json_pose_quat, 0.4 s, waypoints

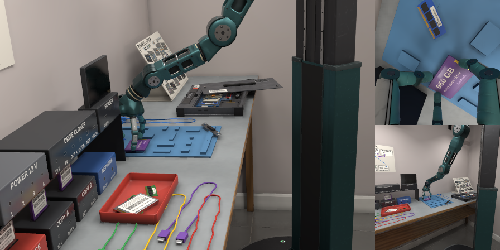R 543 -210 37, 13 -7 -99, -84 53 -15, 74, tips 0 -19 134, 50 29 152, -51 30 153. Base. Camera 999 1330 602, -38 -87 -31, -90 42 -6
{"arm": {"position": [0.543, -0.210, 0.037], "rotation": [0.038, -0.482, 0.873, -0.064], "gripper": 0.074, "thumb": [0.000, -0.019, 0.134], "index": [0.050, 0.029, 0.152], "middle": [-0.051, 0.030, 0.153]}, "base": [0.000, 0.000, 0.000]}

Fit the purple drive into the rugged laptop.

{"arm": {"position": [0.542, -0.210, 0.038], "rotation": [0.038, -0.481, 0.874, -0.062], "gripper": 0.057, "thumb": [0.000, -0.016, 0.133], "index": [0.008, 0.005, 0.140], "middle": [-0.009, 0.006, 0.142]}}
